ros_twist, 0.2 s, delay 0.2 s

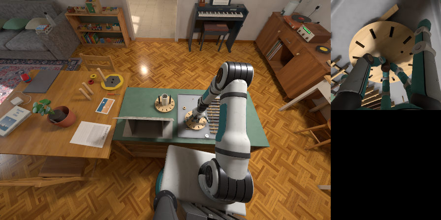R 534 37 49, 0 0 -100, 98 17 0, 15, tips 0 -15 145, 101 -33 139, 9 13 146, -9 14 146, -106 -34 135. Base. Camera 10 201 995, 50 10 -86, 20 -98 0

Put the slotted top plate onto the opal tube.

twist: {linear: {x: 0.001, y: -0.001, z: 0.138}, angular: {x: 0.00, y: 0.00, z: 0.00}}
gripper: {position: 0.001}
thumb: {thumb_x: 0.000, thumb_y: 0.000, thumb_z: 0.000}
index: {index_x: 0.000, index_y: 0.000, index_z: 0.000}
middle: {middle_x: 0.000, middle_y: 0.000, middle_z: 0.000}
ring: {ring_x: 0.000, ring_y: 0.000, ring_z: 0.000}
little: {little_x: 0.000, little_y: 0.000, little_z: 0.000}
cmd_vel: {linear: {x: 0.000, y: 0.000}, angular: {z: 0.00}}
